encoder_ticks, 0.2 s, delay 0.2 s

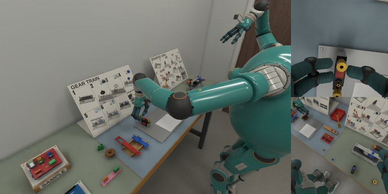R joints 65 91 13 136 -56 90 -48, 287 -199 406, 45 44 -78, 61 -79 -9, 126, tips 0 -75 146, 12 74 147, -12 74 147. L joints 61 72 -48 86 -97 88 -60, 500 405 51, 0 0 -100, 8 -100 0, 18, tips 0 19 129, 12 -18 130, -12 -15 130. Torso joints 467. Base. Camera 30 897 589, 57 -64 -51, -76 -65 -2
2792,3086,2194,3600,1406,3071,1503,126,0,-75,146,12,74,147,-12,74,147,2737,2871,1506,3026,941,3045,1362,18,0,19,129,12,-18,130,-12,-15,130,467,0,0,2048

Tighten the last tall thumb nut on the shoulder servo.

2792,3086,2194,3600,1406,3071,1503,126,0,-75,146,12,74,147,-12,74,147,2734,2852,1525,3019,925,3065,1975,18,0,18,130,12,-18,130,-12,-17,131,467,0,0,2048
